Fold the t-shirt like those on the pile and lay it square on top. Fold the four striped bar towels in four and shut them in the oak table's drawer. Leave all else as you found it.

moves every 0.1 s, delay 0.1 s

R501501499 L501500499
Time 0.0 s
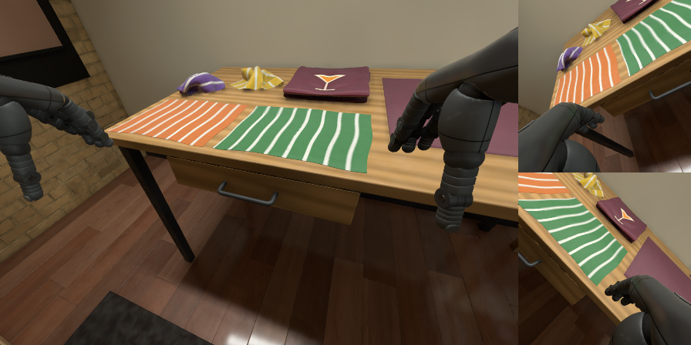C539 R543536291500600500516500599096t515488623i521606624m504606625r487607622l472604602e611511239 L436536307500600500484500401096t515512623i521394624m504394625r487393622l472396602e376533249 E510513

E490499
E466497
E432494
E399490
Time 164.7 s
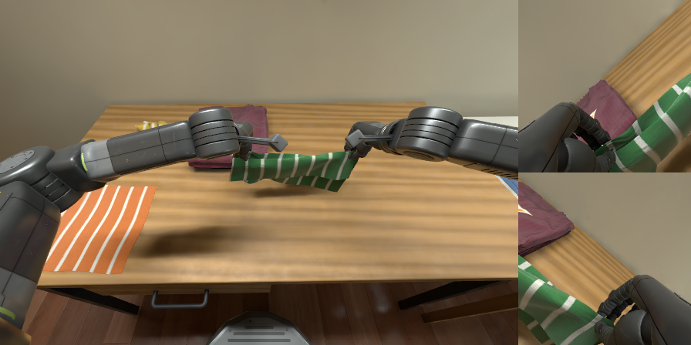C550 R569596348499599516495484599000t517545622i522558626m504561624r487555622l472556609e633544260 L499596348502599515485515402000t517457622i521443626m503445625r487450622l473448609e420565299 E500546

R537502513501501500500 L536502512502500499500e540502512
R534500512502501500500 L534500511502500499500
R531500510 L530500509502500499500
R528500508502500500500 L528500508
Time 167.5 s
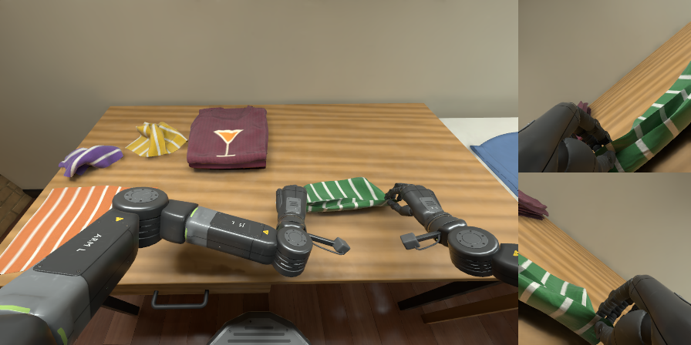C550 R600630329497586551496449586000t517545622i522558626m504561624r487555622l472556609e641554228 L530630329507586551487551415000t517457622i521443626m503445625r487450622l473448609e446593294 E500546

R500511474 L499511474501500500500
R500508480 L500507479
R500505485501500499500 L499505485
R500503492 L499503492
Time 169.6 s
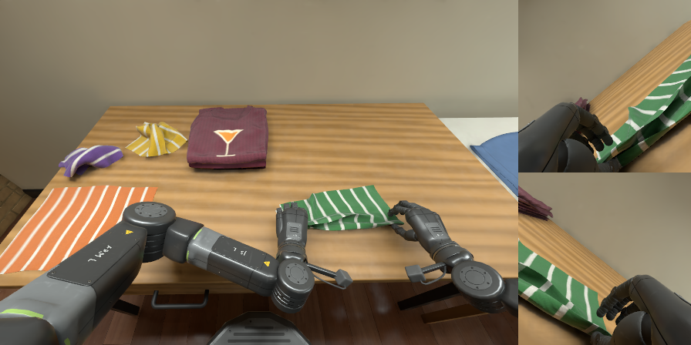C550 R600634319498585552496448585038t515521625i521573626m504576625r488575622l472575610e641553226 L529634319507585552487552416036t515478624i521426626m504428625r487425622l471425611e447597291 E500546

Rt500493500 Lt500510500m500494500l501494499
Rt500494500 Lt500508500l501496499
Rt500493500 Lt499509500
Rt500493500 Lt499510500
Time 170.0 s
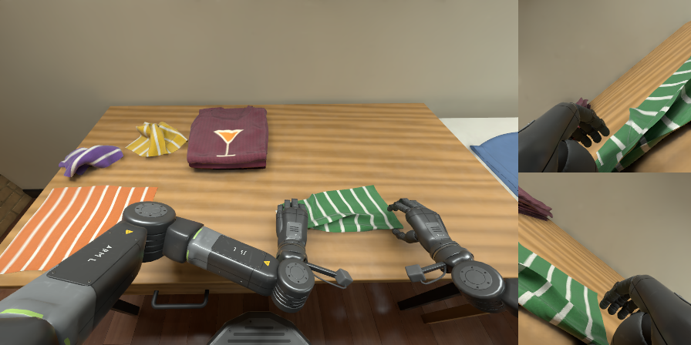C550 R600634319498585552496448585048t515517624i521580625m504581625r487581622l472583610e641553226 L529634319507585552487552416049t515483624i521419626m504420625r487420622l472418610e447597291 E500546

Rt500492500 Lt499510501
Rt500492500 Lt499510501
Rt500492500 Lt499511501
R499502497t500492500 L500502497
R500501497t500492500 L500501497e499495504
R500500498 L499500498t500511500
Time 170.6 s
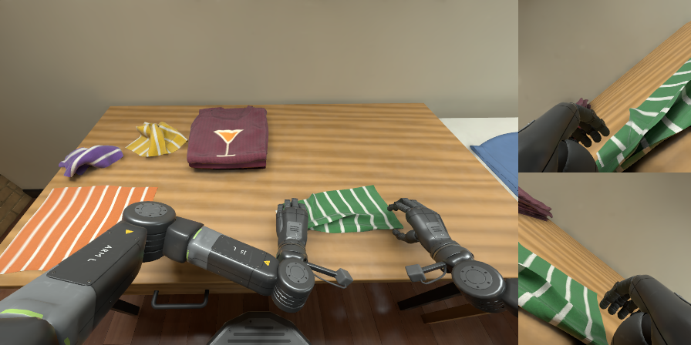C550 R600633319498585552496448585051t515514624i521580625m504581625r487581622l472583610e641552226 L530633319507585552488552416051t515485624i521419626m504420625r487420622l472417609e447597291 E500546

R500499498t500493501 L499500498t500511500
R499499498 L499500498
R500499498 L499499498
R500499497t500498500 L499499498t500506500
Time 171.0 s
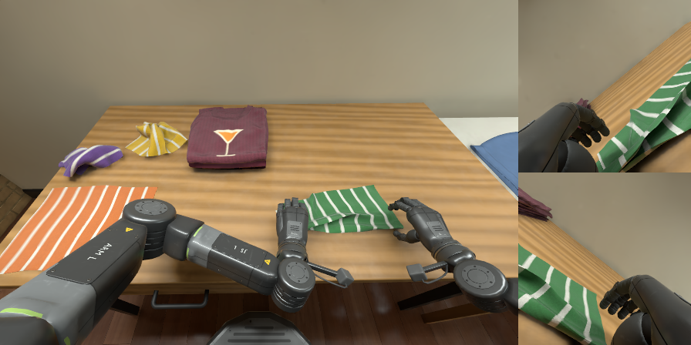C550 R600632319498585552496448585056t515509625i521580625m504581625r487581622l472583610e641552225 L530632319507585552487552416056t515490625i521419626m504420625r487420622l472417609e447596292 E500546

R500498497 L499499497t500504500
R500498496t500502500 L499498496t500501500
R500498495t500505500 L499498495t500499500
R500498494 L499497494t500495500
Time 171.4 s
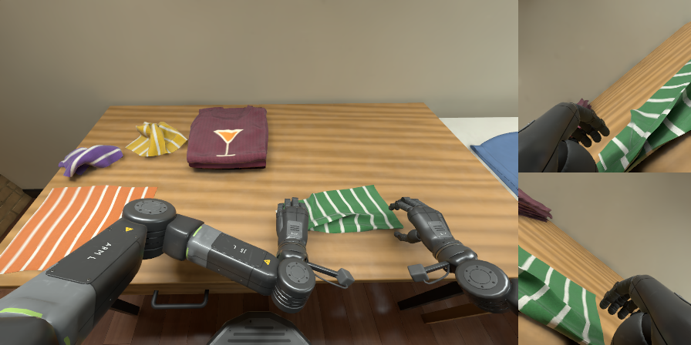C550 R600631318497585552496448585057t515509625i521580625m504581625r487581622l472583610e641551224 L529631318507585552487552416060t515494625i521419626m504420625r487420622l472417609e447596292 E500546

R500497493497500500500 L499496493498500500500t500493500
R501496493491500499500 L499494493492500501500
R501492493487500499500 L499492494488500502500
R500489493486500499500 L498489494486500502500e495490506
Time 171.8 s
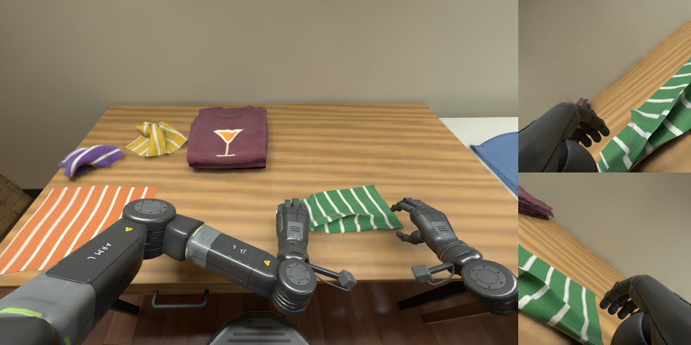C550 R600630316498589545496455589053t515513625i521580625m504581625r487581622l472583610e641548220 L529630316506589546487546412053t515488625i521419626m504420625r487420622l472417609e447595292 E500546

R500487494486500499500 L498487495486500502500e496488507
R500485496486500499500 L499484497486500502500
R500483497486500499500 L500482499486500502500
R499482498486500499500 L500480500486500502500
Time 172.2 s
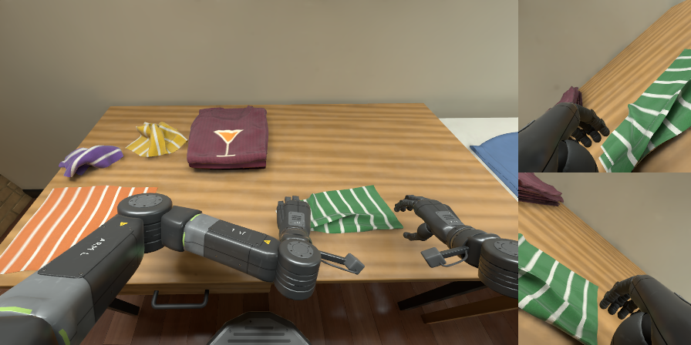C550 R601624315499596528496472596053t515513625i521580625m504581625r487581622l472583610e641544217 L529624314504596528486528405053t515487625i521419626m504420625r487420622l472417609e447592295 E500546

R498486498488499500500 L500484499489501502500
R498493498 L499492499
L499498498498500500500
L499501498
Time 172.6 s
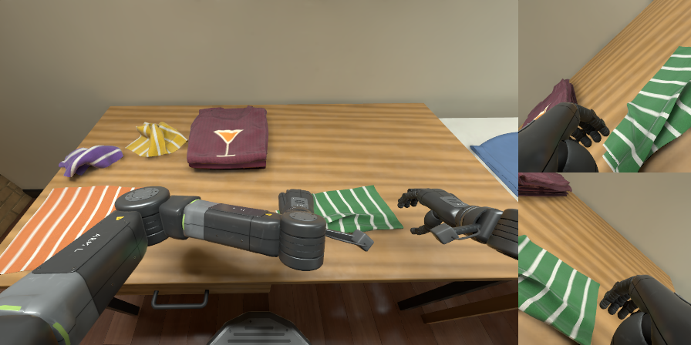C550 R600619314499599515495485599053t515513625i521580625m504581625r487581622l472583610e641543217 L529619314502599515485516402053t515487625i521419626m504420625r487420622l472417609e448590296 E500546

R499502497
hold
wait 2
R498502497
hold
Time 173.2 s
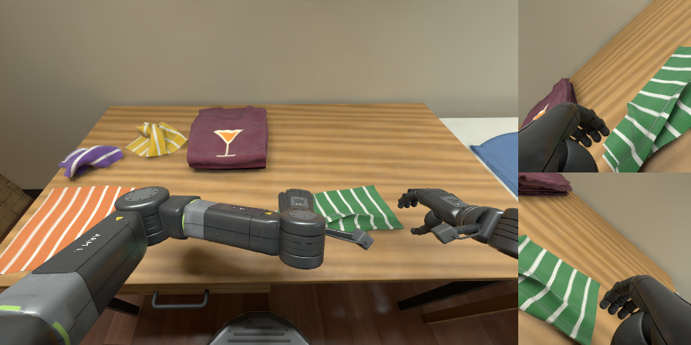C550 R600619314499599515495485599053t515513625i521580625m504581625r487581622l472583610e641543217 L529619314502599515485515402053t515487625i521419626m504420625r487420622l472417609e448590296 E500546

hold
hold
R500501501499497499500 L498499500t500503500i500497500m500497500r500496500l500497500
R499501504499493499500 L496497501500500499500i500496500m500496500l500496500
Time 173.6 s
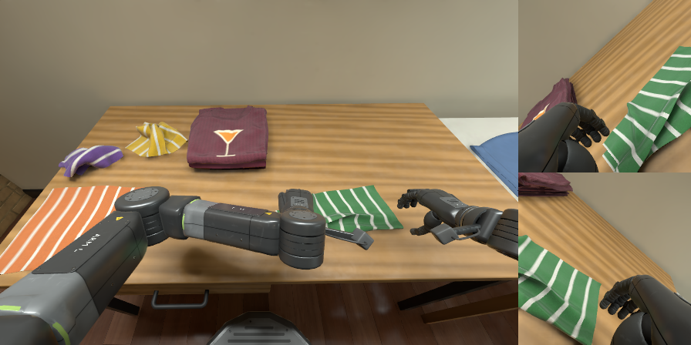C550 R600619314499599514494486599053t515513625i521580625m504581625r487581622l472583610e641543217 L529619314502599515485515402053t515487625i521419626m504419625r487419622l472417609e448590296 E500546

R498500508498488500500 L494495503500501498500t500503500
R498499510498485500500 L492493504499501496500
R497499512498483499500 L490493505499501496500
R497500512499483499500 L489493504499500495500
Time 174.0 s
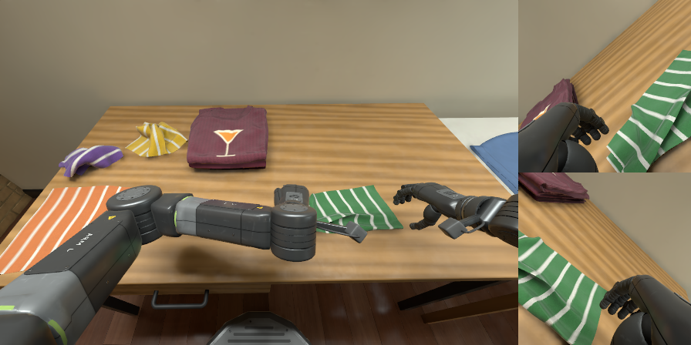C550 R599619319497599511475489596053t515513625i521580625m504581625r487581622l472583610e641545220 L526616316507599514485515402059t515490625i521416626m504416625r487416622l472413609e443589296 E500546

R497500512499483499500 L489493504498500495500
R496499512499483499500 L488493504498501495500
R496499512498482499500 L488493505498501494500e475495499
R496500511498482499500 L486494505498501494500
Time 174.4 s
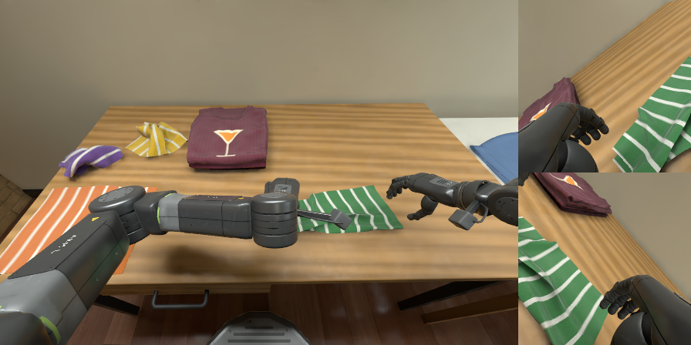C550 R598618324496600507453491588053t515513625i521580625m504581625r487581622l472583610e641549226 L522613318514598511485513402059t515490625i521416626m504416625r487416622l472413609e435589295 E500546

R496500511499482499500 L486493505498501493500
R496500511499483499500 L485493504498501493500
R496500511499483498500e494522538 L485493504498501493500
R496500511499483498500 L485493505498501493500
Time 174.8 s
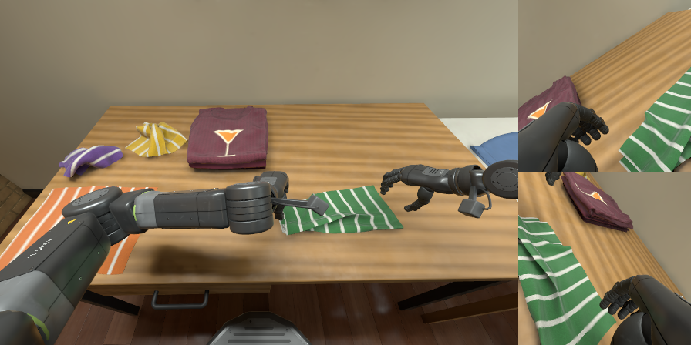C550 R597618329496600504433494574053t515513625i521580625m504581625r487581622l472583610e641555234 L517610321524597508485512402059t515490625i521416626m504416625r487416622l472413609e425588293 E500546

R496500512500482498500 L485493505497501493500
R495501512499482499500 L484493505497501492500
R495502513499482499500 L482493504497501492500
R494503514499481499500 L481493505497500491500
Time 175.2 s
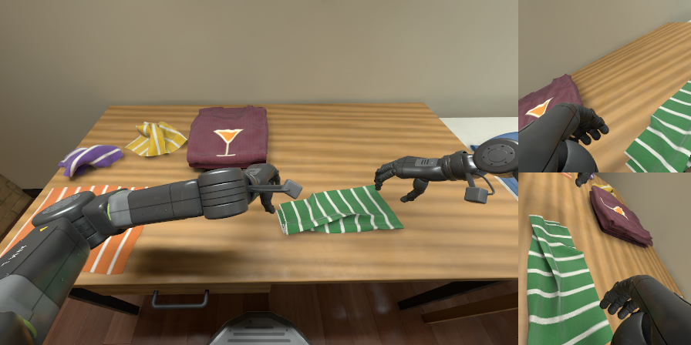C550 R596618334496600502417496555053t515513625i521580625m504581625r487581622l472583610e638559244 L511607323534594504485509402059t515490625i521416626m504416625r487416622l472413609e415588289 E500546

R494504514500480498500 L479493506496500491500
R493505514500480498500 L478494506495500490500
R494506514500480498500 L477494505495500489500e472494483
R494507514500480498500 L476494505495499489500
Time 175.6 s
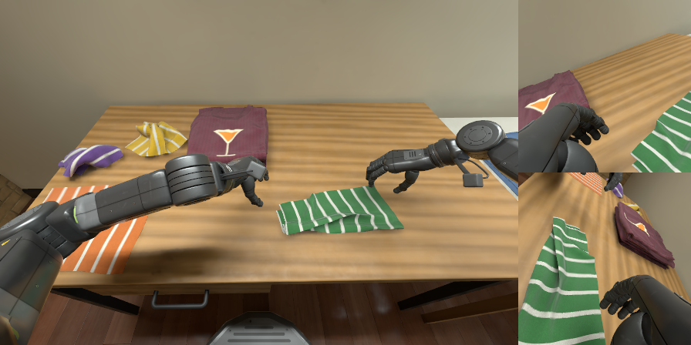C550 R594620341498600500405498530053t515513625i521580625m504581625r487581622l472583610e633565256 L503603326546589498486505401059t515490625i521416626m504416625r487416622l472413609e403587282 E500546

R494508514500481498500 L475493505496499488500
R494509512500483499500 L476494505496499488500
R494509509500484499500 L476494504496499487500
R495509505500486499500 L476494504496498487500
